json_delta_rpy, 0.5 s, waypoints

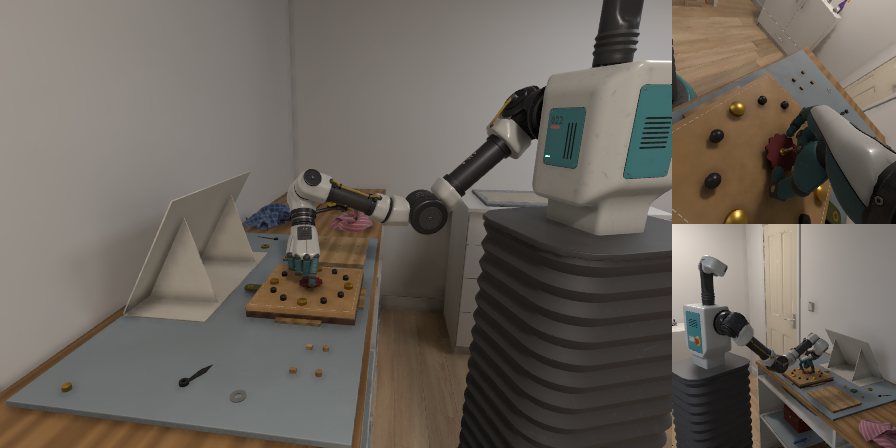R 540 -194 49, 0 1 -100, 9 100 1, 31, tips 15 15 110, 16 79 112, 7 45 63, -10 43 56, -22 42 51. Base. Camera 635 620 434, -18 -94 -28, -98 19 0

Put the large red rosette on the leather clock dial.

{"arm": {"position": {"x": 0.6, "y": -0.5, "z": -7.1}, "rotation": {"roll": 0.0, "pitch": -0.1, "yaw": 0.0}, "grip": 0.36, "thumb": {"thumb_x": 0.0, "thumb_y": -2.6, "thumb_z": 4.4}, "index": {"index_x": -0.1, "index_y": 3.0, "index_z": 4.9}, "middle": {"middle_x": 0.0, "middle_y": 0.0, "middle_z": 0.6}, "ring": {"ring_x": -0.1, "ring_y": 0.2, "ring_z": -0.2}, "little": {"little_x": 0.3, "little_y": 0.0, "little_z": 0.0}}}
